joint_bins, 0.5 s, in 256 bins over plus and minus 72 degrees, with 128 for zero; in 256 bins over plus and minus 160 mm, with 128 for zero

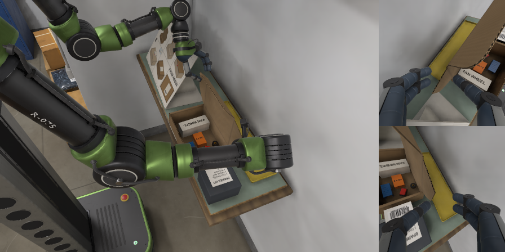R joints 14 18 74 37 -110 -5, 610 -202 223, 49 51 -71, 87 -37 33, 39, tips 0 -29 146, 12 28 147, -12 27 147. L joints 5 13 88 40 -109 20, 600 141 256, 50 -38 -78, -81 -52 -26, 40, tips 0 29 146, 12 -27 146, -12 -28 147. Torso joints 841. Base. Camera 250 -566 885, 25 58 -77, 93 -37 2

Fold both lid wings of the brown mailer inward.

127 129 126 127 129 126 80 128 128 128 128 128 128 128 128 128 128 129 126 129 128 128 80 128 128 128 128 128 128 128 128 128 128 128 128 128
